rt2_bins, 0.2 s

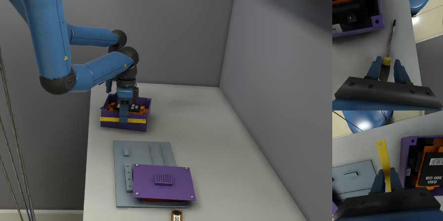R 453 -89 70, 1 0 -100, 54 84 0, 19. L 591 186 49, 0 0 -100, -49 87 0, 38. Base. Camera -377 -1256 735, 61 69 -40, 78 -62 11

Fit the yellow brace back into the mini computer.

0 133 134 145 129 129 186 255 128 128 128 128 128 128 153 128 128 128
